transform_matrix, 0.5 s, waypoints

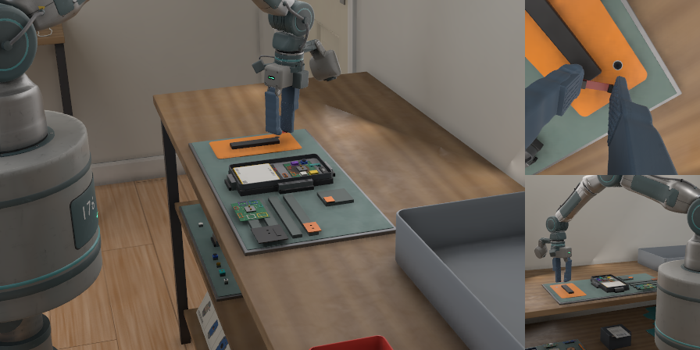R 491 498 43, -8 -3 -100, 58 81 -7, 33. Base. Camera 574 -1356 706, -7 92 -39, 100 6 -4
matrix: -0.813 0.578 -0.075 0.491 0.581 0.814 -0.026 0.498 0.046 -0.065 -0.997 0.043; gripper: 0.033
base: 0.000 0.000 0.000

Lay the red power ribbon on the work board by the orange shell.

matrix: -0.999 -0.016 0.039 0.476 -0.012 0.994 0.111 0.494 -0.041 0.111 -0.993 0.042; gripper: 0.031
